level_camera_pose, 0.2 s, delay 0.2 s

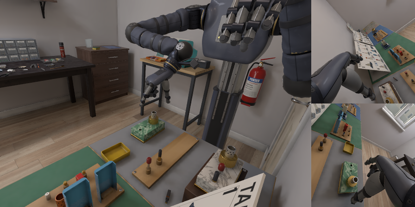R 19 275 573, -3 100 -2, -90 -3 -44, 71, tips 15 -12 123, 15 105 123, 6 43 77, -10 40 66, -21 39 59. L 148 17 307, -11 99 -13, 63 17 75, 96, tips 15 12 123, 21 -106 124, 4 -106 125, -13 -107 122, -28 -104 102. Camera 404, 3 44 90, 100 -7 0
R505569393497600498410497456071t500500500i500500500m500500500r500500500l500500500 L537504327489599487563517575096t500500500i500500500m500500500r500500500l500500500

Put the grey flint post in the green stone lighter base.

R505569392497600498410497456070t500503501i500498501m500500498
